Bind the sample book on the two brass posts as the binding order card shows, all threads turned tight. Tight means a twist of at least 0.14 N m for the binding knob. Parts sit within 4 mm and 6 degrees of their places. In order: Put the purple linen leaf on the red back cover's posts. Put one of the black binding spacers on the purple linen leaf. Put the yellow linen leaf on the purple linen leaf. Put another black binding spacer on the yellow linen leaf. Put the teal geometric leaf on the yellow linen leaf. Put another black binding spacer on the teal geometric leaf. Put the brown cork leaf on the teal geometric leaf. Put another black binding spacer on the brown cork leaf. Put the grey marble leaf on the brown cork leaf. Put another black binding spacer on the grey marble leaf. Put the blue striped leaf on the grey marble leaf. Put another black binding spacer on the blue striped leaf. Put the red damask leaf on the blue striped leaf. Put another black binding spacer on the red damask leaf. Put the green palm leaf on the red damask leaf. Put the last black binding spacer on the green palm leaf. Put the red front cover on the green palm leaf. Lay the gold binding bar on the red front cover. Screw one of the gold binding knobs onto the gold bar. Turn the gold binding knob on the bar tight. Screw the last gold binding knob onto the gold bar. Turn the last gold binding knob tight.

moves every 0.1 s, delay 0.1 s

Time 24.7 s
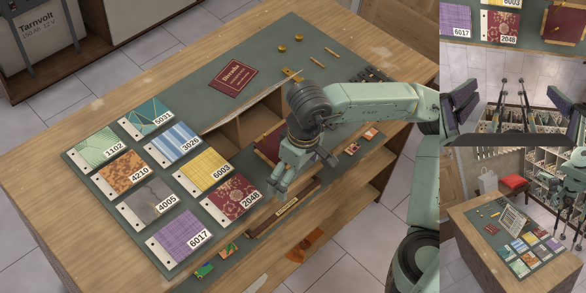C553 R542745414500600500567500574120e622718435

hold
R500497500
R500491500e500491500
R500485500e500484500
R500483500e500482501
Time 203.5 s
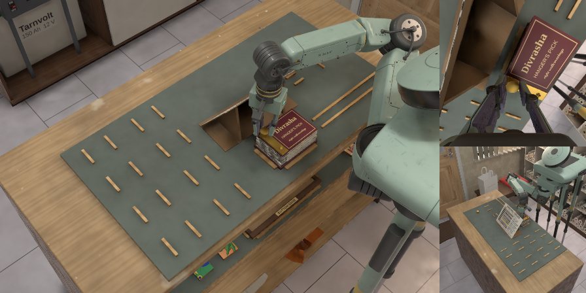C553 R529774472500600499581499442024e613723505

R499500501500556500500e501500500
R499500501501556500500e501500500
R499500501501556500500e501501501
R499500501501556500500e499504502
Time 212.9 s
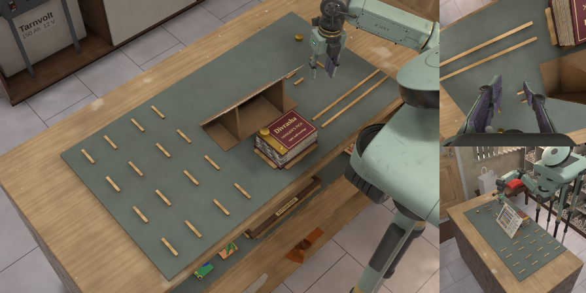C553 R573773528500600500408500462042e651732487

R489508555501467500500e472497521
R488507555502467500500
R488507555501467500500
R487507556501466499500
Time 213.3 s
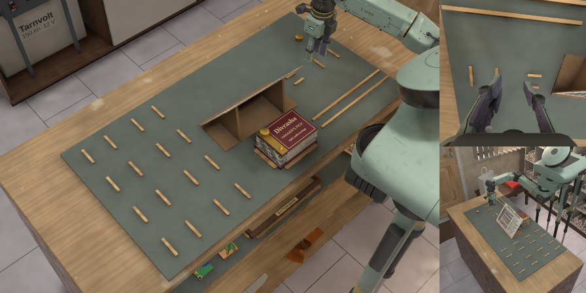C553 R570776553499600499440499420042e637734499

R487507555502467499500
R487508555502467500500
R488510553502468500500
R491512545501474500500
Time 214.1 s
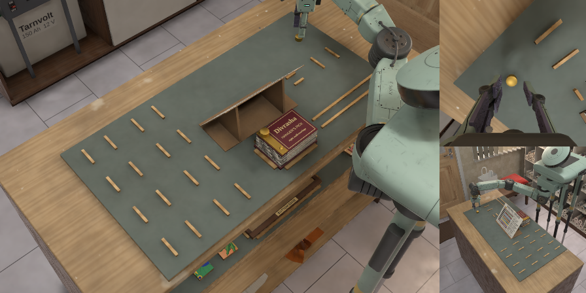C553 R565784586500600500500500400042e611740511

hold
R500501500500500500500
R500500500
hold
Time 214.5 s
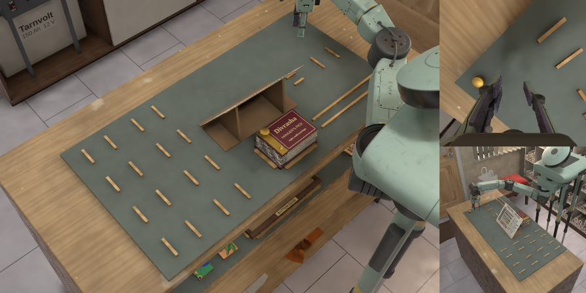C553 R564784586500600500500500400042e611740511

R499495500
R499487500
R500474500
R500459500
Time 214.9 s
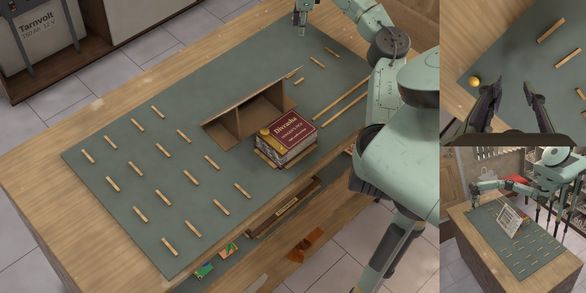C553 R564782586500600500500500400042e610739511

R500457500
R499466499
R500481499
R500492500
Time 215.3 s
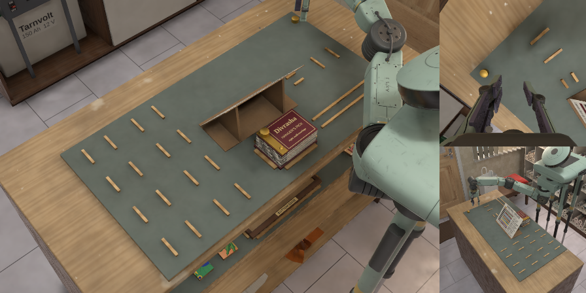C553 R564766586500600500500500400042e604731509

hold
hold
hold
B501495500
B502485500
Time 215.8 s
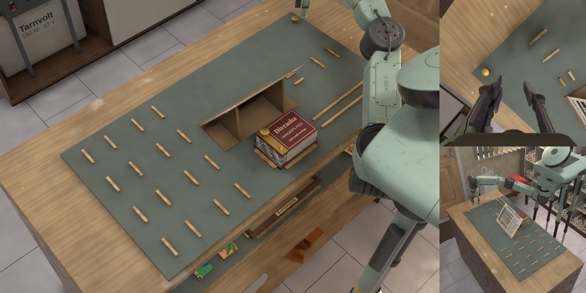C553 R564765586500600500500500400042e604730509

B503475499
B504468499
R501501501 B504468499
B504471500
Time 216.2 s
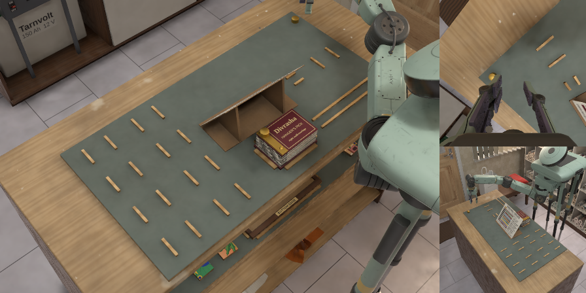C553 R570765593500600500500500400042e609730516

B503480500
hold
hold
hold
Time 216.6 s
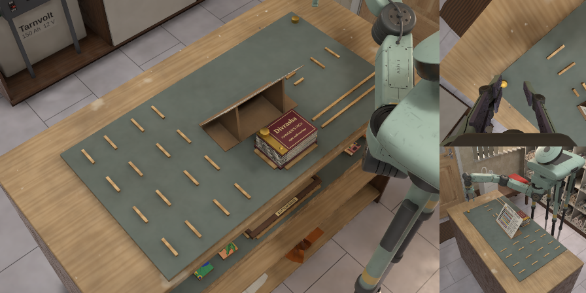C553 R575765601500600500500500400042e614730524

hold
hold
hold
hold
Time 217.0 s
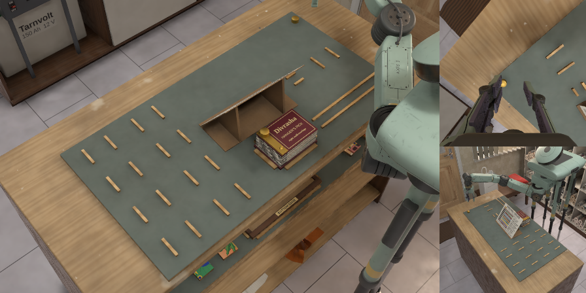C553 R575765601500600500500500400042e614730523

R497505501
R493512503
R487522506
R483530509
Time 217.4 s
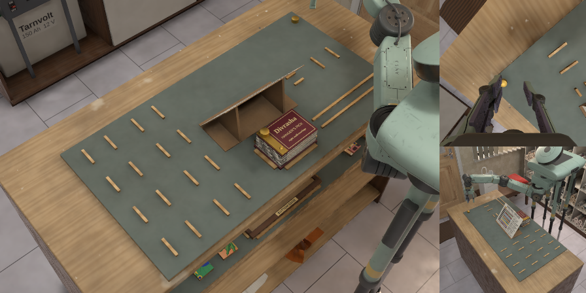C553 R573768601500600500500500400042e613731524

R480535510
R480534510
R485526508
R490517505
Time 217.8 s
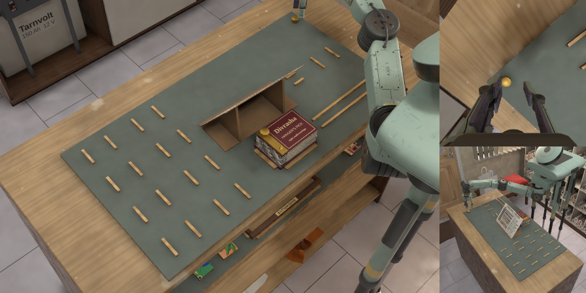C553 R565782605500600500500500400042e606738526

R496507502
hold
R500500500
hold
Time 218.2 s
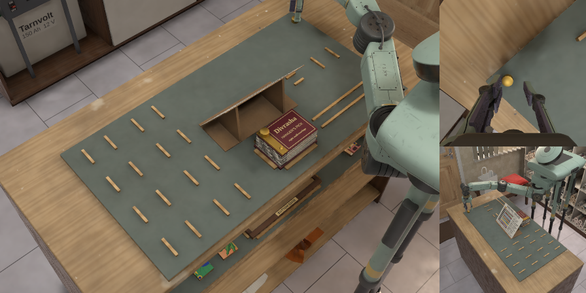C553 R563784606500600500500500400042e604740527

R500500501
R500500503
R500500505
R500500507
R500500507
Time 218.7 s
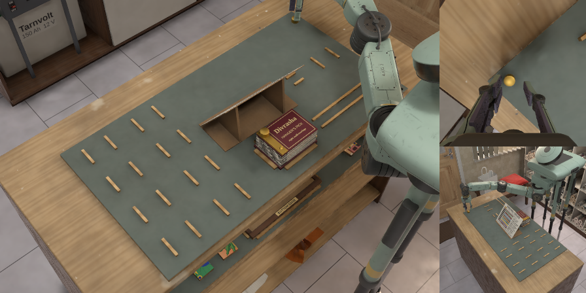C553 R563785607500600500500500400042e602740527

R499500505
hold
hold
hold
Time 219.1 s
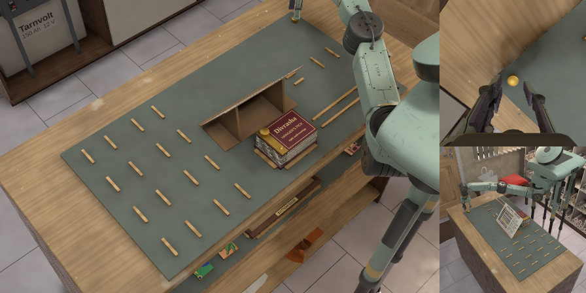C553 R563785609500600500500500400042e597740527

R501508500
R501515500
R500518500
R499512500500500500470
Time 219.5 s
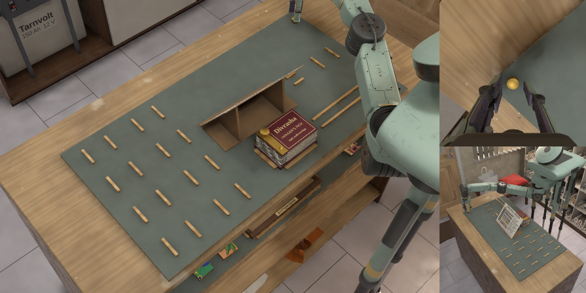C553 R563789609500600500500500400042e599742527

R500506500
hold
R500500500
hold
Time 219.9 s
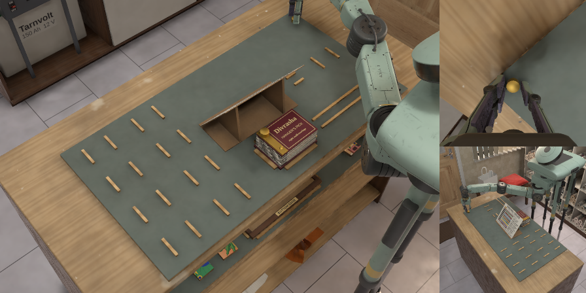C553 R563791609500600500500500400027e600743528

hold
hold
hold
hold
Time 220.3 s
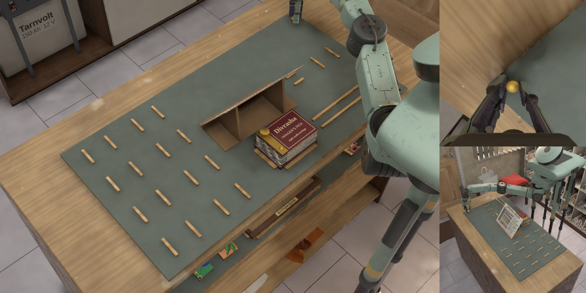C553 R563791609500600500500500400024e600743528

R500490499
R501481497500499500500
R502474489500494500500
R505475479500488500500
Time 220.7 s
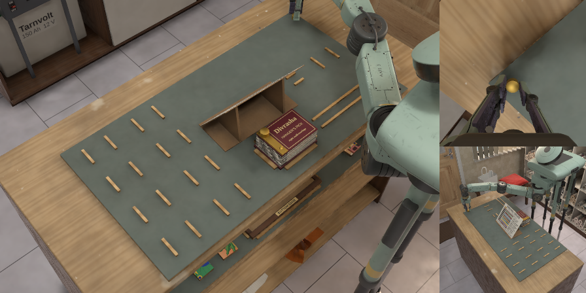C553 R563786608500600500501500400024e600742527

R507481465500480500500
R510488454500474500500
R511493446499469500500
R511494444498467500500
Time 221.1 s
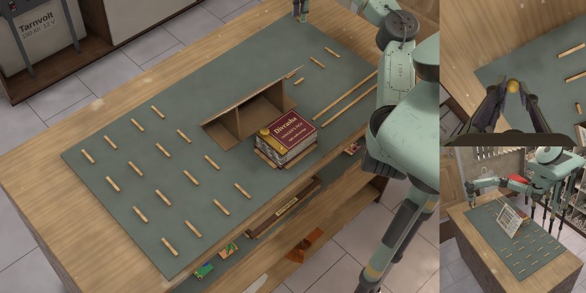C553 R567779591500600502535502407024e625737523

R511494442498466500500e547490481
R511495443498467500500e542488479
R512495442498467500500
R511495442498467500500
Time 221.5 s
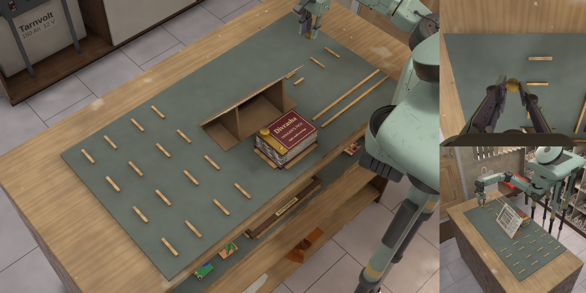C553 R570777570500600501570501428024e639734517

R511495442499466499500
R511494443499467499500e529491478
R511494442498467500500e528489476
R511494442498467500500e526496478
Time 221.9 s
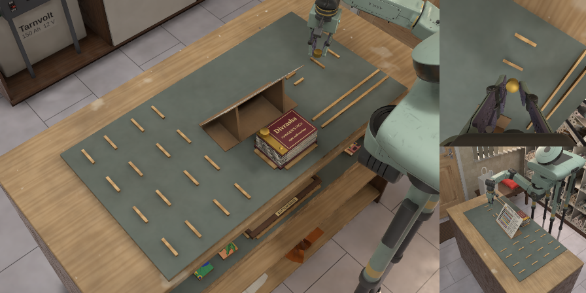C553 R575774547500600502595500467024e652733508

R509495443498466500500e522505483
R506495442499465500500e518495481
R501494442499465499500e513492485
R497494443499465499500e506497493
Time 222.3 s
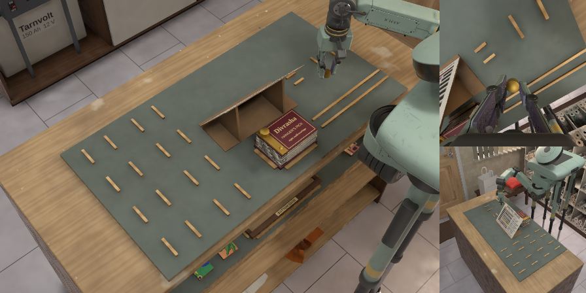C553 R578772523500600501599500515024e662731500

R490495444498464500500e497505505
R484496445498464500500e488505514
R477496446499464500500e477501522
R472496447499463500500e467496527
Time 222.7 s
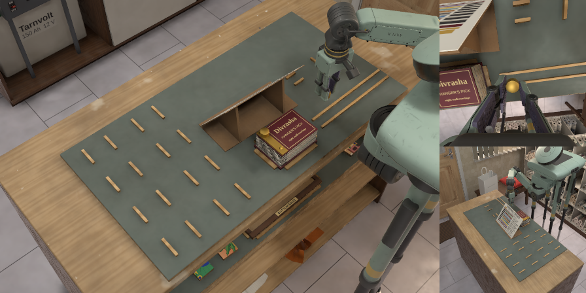C553 R573770501500600501580499560024e662731500

R467496451499464500500e455491530
R464497454498466500500e446488530
R461497454499466500500e438486529
R460497455499467501500e430490527
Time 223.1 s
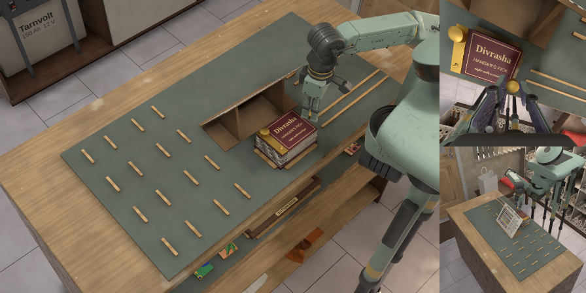C553 R560769481501600501542499591024e645727511

R460498456499468501500e425494524
R461501459498470501500e427494515
R468504466499479500500
R478507477
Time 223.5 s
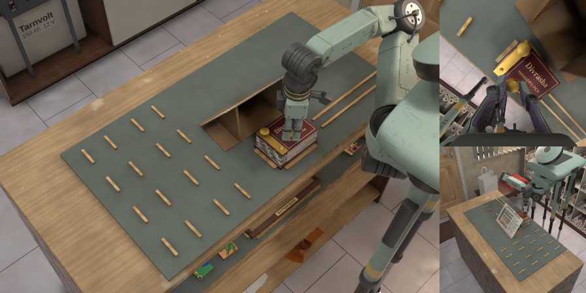C553 R544769464501600500500500600024e616723520

R488505488499498501500
R495502496
hold
hold
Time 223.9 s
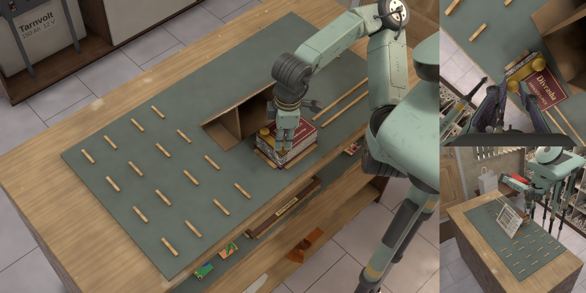C553 R540771460500600500496500600024e606721521

R499501500
R499503501501500501500
R499505501
R500505500
R500503500
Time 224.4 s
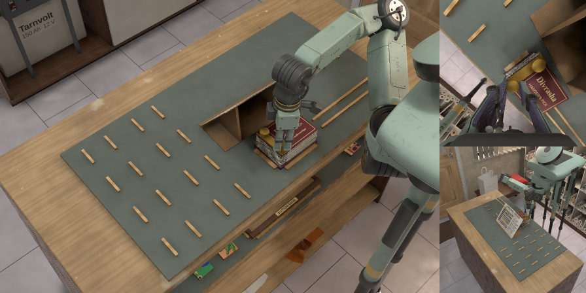C553 R539772460499600500496500600024e606721521

hold
hold
hold
R500502500
R500503500499502499500
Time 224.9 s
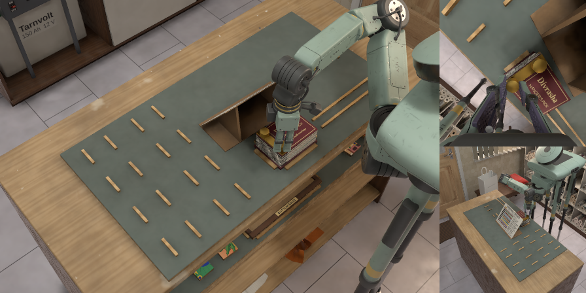C553 R539773460499600500496500600024e606721521

R499502500499513499500e496507503
R499501500500527500500e497504501
R499501500500542500500e500501500
R499501500500551500500e501499500
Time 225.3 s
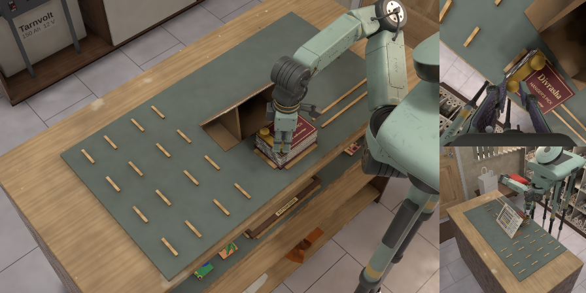C553 R540773460501600500513500599024e605723522

R499501500500555500500e500501501
R499501500500558501500e501499499
R499501500501557500500e502496499
R499501500500557500500e500499499
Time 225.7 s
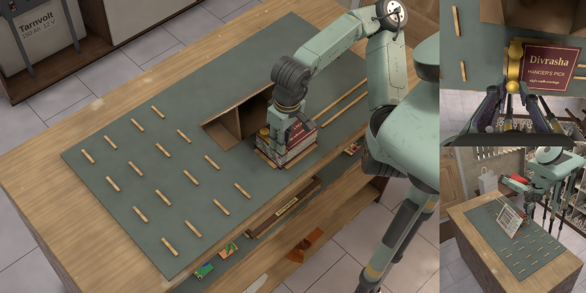C553 R540773460500600500577500564024e605722521

R499501500500557500500e498504502
R499501500500556500500e498504502
R499501500501556500500e500499500
R499501500501557500500e502496499
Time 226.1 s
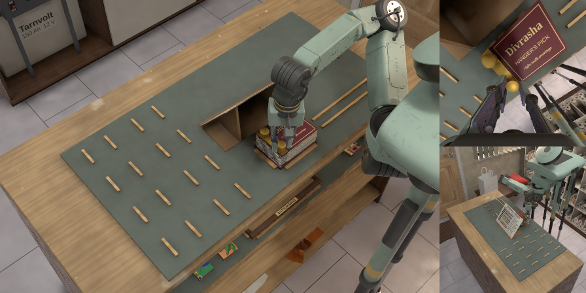C553 R540773460501600500600499490024e605723522

R499501500500557500500e501498499
R499500500500557501500e501500500
R499500500500556500500e498504502
R499500500500557500500e499502501
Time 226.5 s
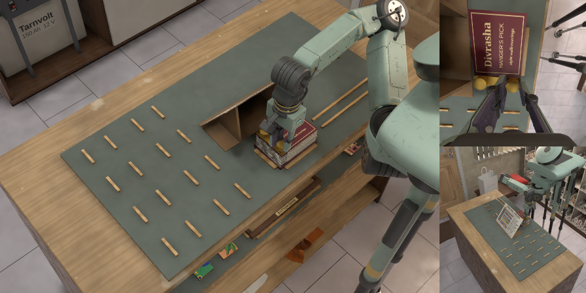C553 R540773460500600500562500422024e605722521

R500500500500556500500e501498499
R500500500501556500500e500499500
R500500500501556500500e500500500
R500500500500556500500e502497498
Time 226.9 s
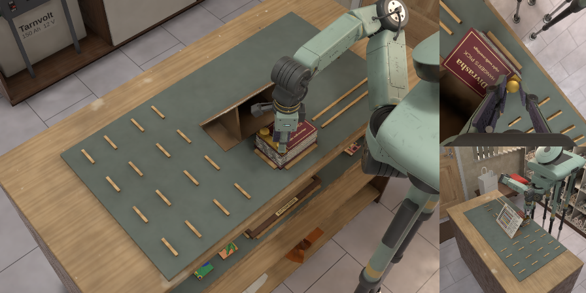C553 R540773460500600500488500401024e605722521

R500500500500556500500e500500500
R500500500501556500500e499500501
R500500500500555500500e498502501
R500500500500556500500e500500500
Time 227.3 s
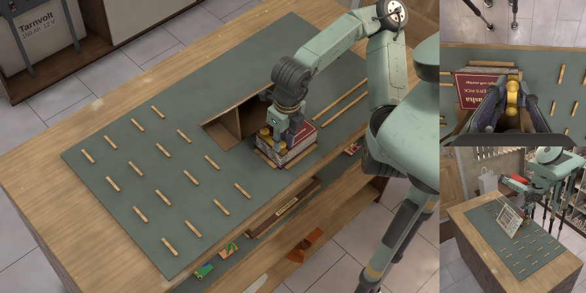C553 R540773460500600500415500447024e605722521

R500500500500557500500e504493497
R500500500500554500500e506490495
R500500500500547500500e505491495
R500500500500537500500
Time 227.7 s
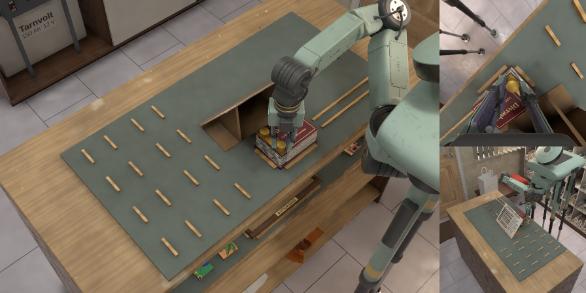C553 R540773460500600500401500513024e607720520

R500500500500522500500
R500500499500509500500
hold
hold
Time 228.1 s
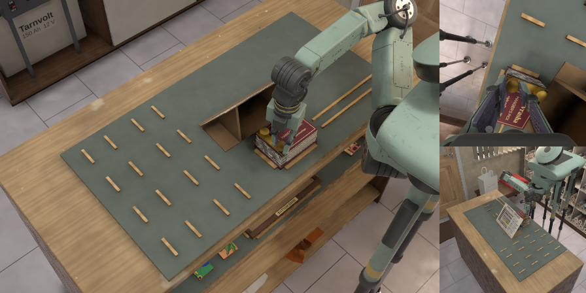C553 R540773460500600500412500547024e609716518

R500500500500486500510e493512507
R500500500500472500509
R500500500500458500500
R500500500500449500500e479535514
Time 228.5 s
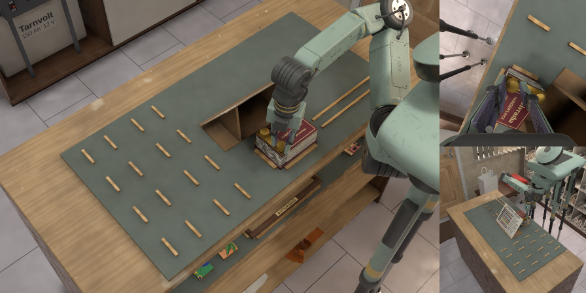C553 R540773460500600500403500524031e605723522

R500500499500445499500e479533513
R500501500500445499500e487519506
R500500500500444500500e497504501
R501500500500444500500e501499500
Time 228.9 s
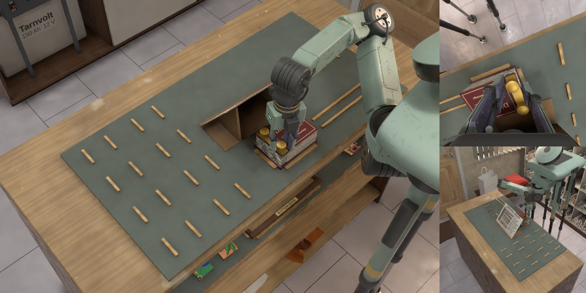C553 R540774460501600500409500458033e599731525

R500500500500443500500e499500500
R500500500500443500500e498503501
R500500500500445500500e500500500
R500500500500444500500e500498499
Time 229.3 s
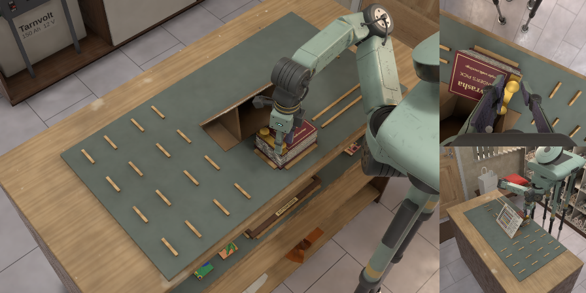C553 R540774460500600500466500406033e599732525

R500500500500445500500e499501500
R500500500500444500500e500502501
R500500500500443500500e500500500
R500500500500445500500e501498499
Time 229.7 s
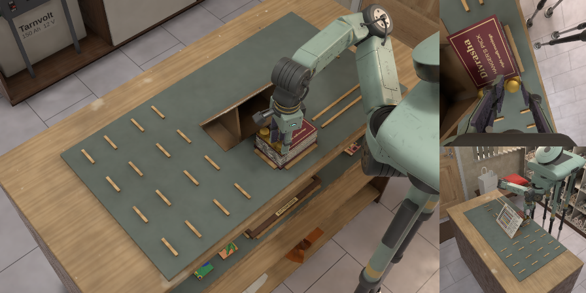C553 R540774460500600500543500410033e599732525

R500500500500444500500e499501500
R500500500500443500500e499503501
R500500500500444500500e500500500
R500500500500444500500e501498499
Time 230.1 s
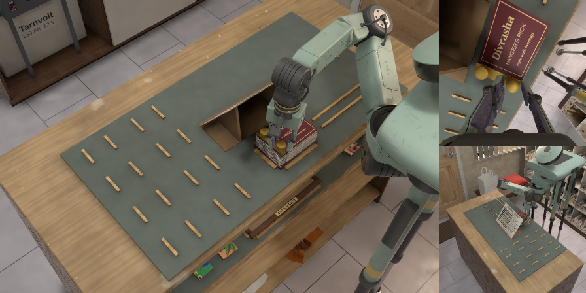C553 R540774460500600500594500467033e599732525

R500500500500444500500e503495498
R500500500500443500500e501498499
R500500500500444500500e501500500
R500500500500445500500e500501500
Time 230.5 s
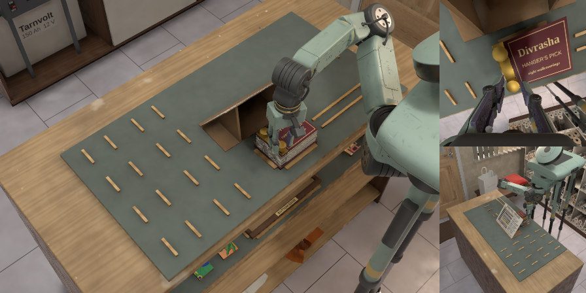C553 R540774460500600500590500544033e600731525

R500500500500445500500e500499499
R500500500500445499500e498500500
R500500500500444499500e497501500
R500500500500445500500e501499500
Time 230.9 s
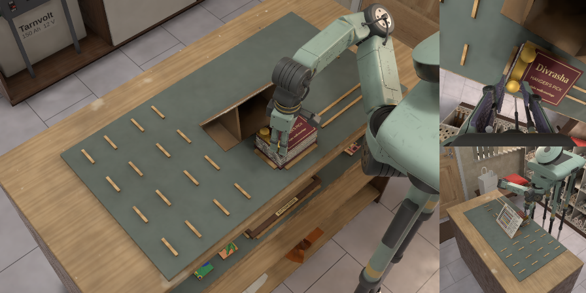C553 R540773460500600500533500594033e599732525

R500500500500453500500e497504501
R500500500500465500479
R500500500500492500500
R500500500500519500500e510485496
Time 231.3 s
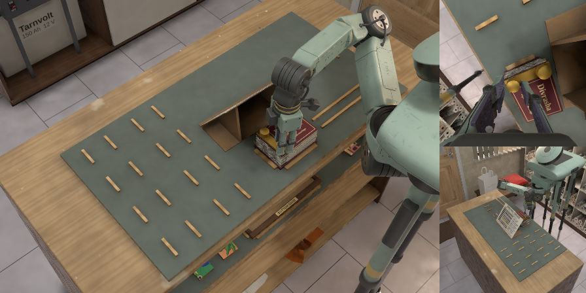C553 R540774460500600500468500595031e598734526

R501500500500540500500
R501500500500551500500
R501500500500556500500e517473489
R500500500500557500500e506489495
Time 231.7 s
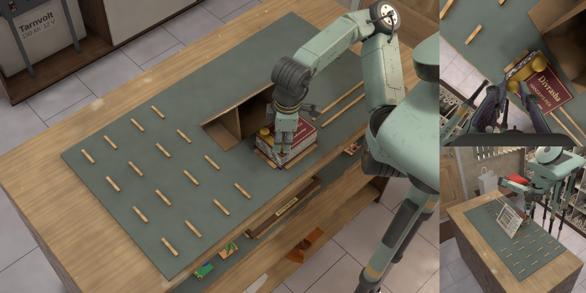C553 R540774460500600500512500599024e603726523

R500500500500556500500e500497498
R500500500500557500500e500498499
R500500499500557500500e500498499
R500500499500557500500e499499499
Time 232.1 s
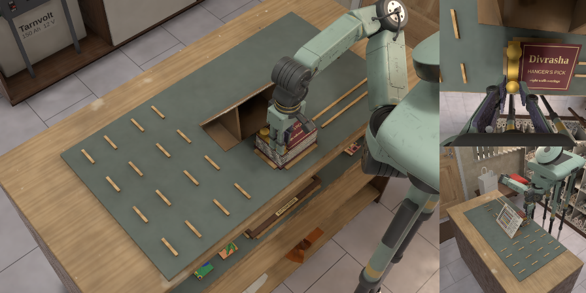C553 R540774460500600500579500561024e605722521

R500500499500557500500e500498499
R500500499500557500500e499500500
R500500500500556500500e498501500
R500500500500556500500e498502501
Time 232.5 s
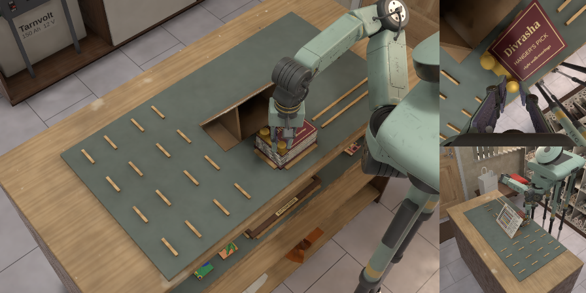C553 R540774460500600500597500476024e605722521

R500500500500557500500e498500500
R500500500500557500500e500497498
R499500500500557500500e499500500
R499500500500557500500e499502501
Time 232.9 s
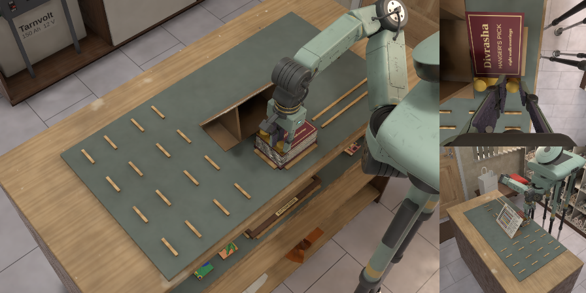C553 R540774460500600500559500419024e605722521

R499500500500557500500e498502501
R500500500500557500500e500500500
R500500500500557500500e502498499
R500500500500556500500e502497499
